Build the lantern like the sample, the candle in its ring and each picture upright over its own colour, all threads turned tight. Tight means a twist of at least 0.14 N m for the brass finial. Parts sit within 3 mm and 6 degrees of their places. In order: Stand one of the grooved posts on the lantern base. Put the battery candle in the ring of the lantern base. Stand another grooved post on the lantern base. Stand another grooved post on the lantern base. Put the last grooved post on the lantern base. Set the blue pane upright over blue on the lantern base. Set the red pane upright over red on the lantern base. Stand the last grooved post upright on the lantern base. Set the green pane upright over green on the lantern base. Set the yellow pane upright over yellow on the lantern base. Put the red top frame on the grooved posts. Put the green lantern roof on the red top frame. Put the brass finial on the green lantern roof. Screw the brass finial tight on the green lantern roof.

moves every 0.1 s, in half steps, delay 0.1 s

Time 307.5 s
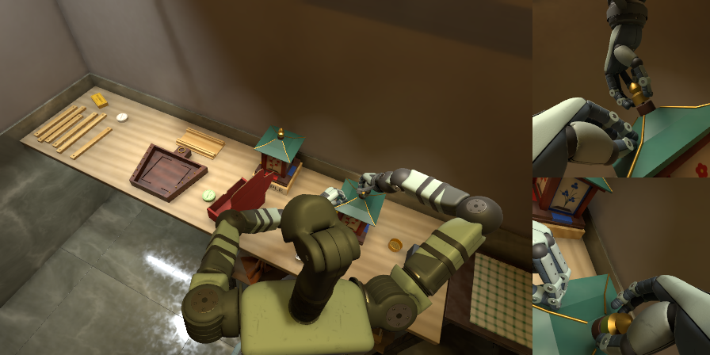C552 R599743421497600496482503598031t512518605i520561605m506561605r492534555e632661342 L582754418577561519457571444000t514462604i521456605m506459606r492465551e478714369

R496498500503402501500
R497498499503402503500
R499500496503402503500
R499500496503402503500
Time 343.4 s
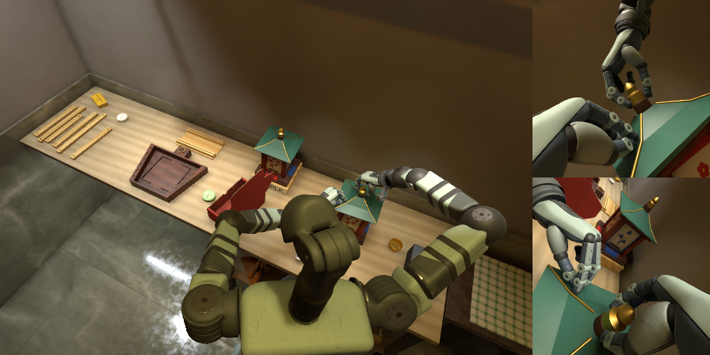C552 R598743421498600497445501584023t511522604i520558605m506559605r491534554e634665342 L582754418577561519458571444000t514461603i521456606m505459606r492465551e478714369

Rt501497500i500503500m499503500
Rt500496501i500504500m499504500
Rm500503500
Rt500497500
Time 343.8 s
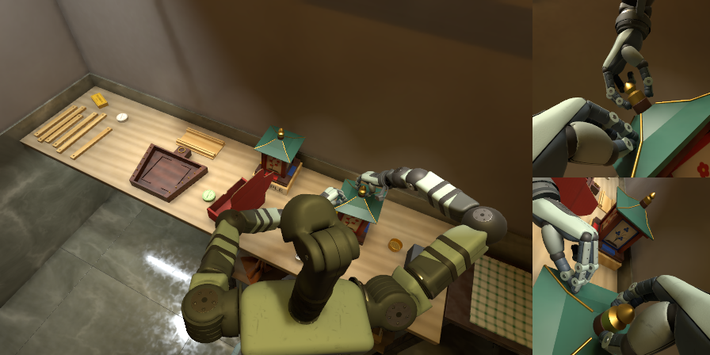C552 R599743421497600497446501584030t511519604i520561605m505562605r491534554e634665342 L582754418577561519458571444000t514461603i521456606m505459606r492465551e478714369

Rt501498500r500500501
Rt501498500
R497498499
R497492499
R499484498
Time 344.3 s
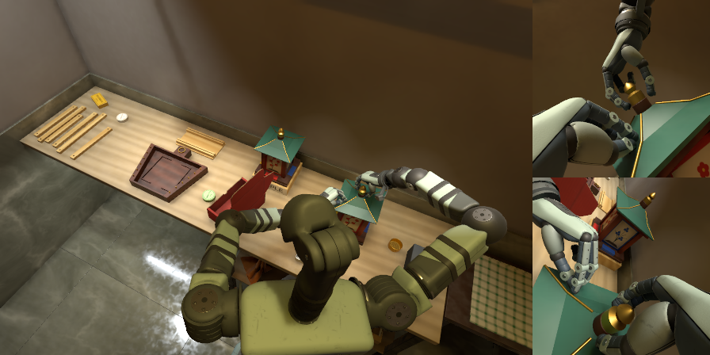C552 R599743421497600497446501584033t512517604i520563605m506562605r491534555e634665342 L582754418577561519458571444000t514461603i521456606m505459606r492465551e478714369

R499476498
R499476498
R499484498
R499494498
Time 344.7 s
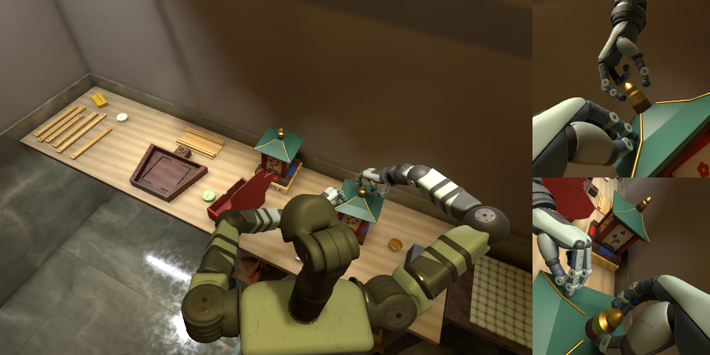C552 R599738422497600497446501584034t512517604i520563605m506562605r491534555e634663341 L582754418577561519458571444000t514461603i521456606m505459606r492465551e478714369

hold
hold
L499500496
L499494496
L499490498
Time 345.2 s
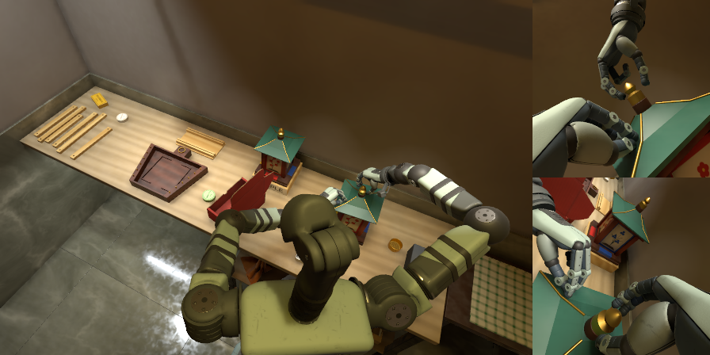C552 R599738422497600497446501584034t512517604i520563605m506562605r491534555e634663341 L582754418577561519457571444000t514461603i521456606m505460606r492465551e477714369

L499486498
L499484496i498504499m500500499
L497486497t500495498m500501498
L497490497t500494498i498505498
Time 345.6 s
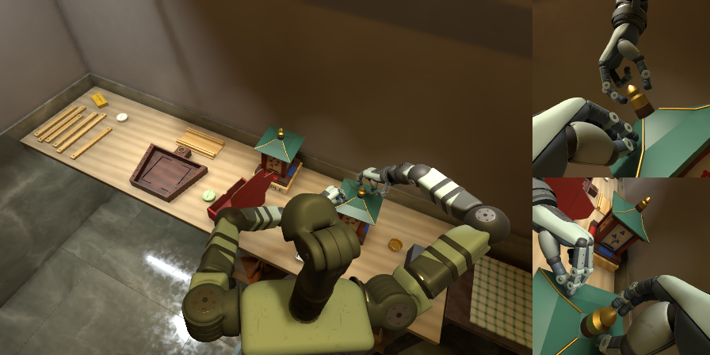C552 R599738422497600497446501584034t512517604i520563605m506562605r491534555e634663341 L582751418577562518457570443000t514462604i521456606m505460605r492465551e477711370

Lt500493497i498506497m500503497r500500499
Lt500491496i498507497m500504497
Lt500491496r500500498
R499494496 Lt500499500i499504499m500501500r500500498
